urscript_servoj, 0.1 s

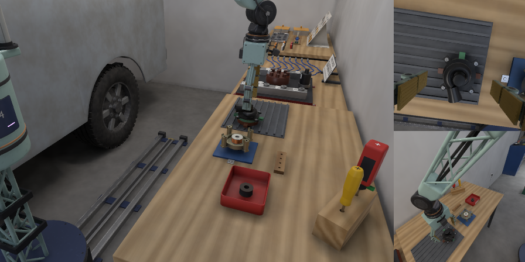R joints -34 65 68 0 47 34, 840 551 111, 0 0 -100, 0 -100 0, 137. Torso joints 333. Base. Camera 985 -552 568, -28 83 -49, 94 33 2
servoj([-0.5979, 1.1307, 1.1913, -0.0012, 0.8249, 0.5967])
rq_move(56)
set_torso([0.333])
set_base([0.000, 0.000, 0.0000])

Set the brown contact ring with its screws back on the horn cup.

servoj([-0.5987, 1.1743, 1.1923, -0.0046, 0.7709, 0.6001])
rq_move(66)
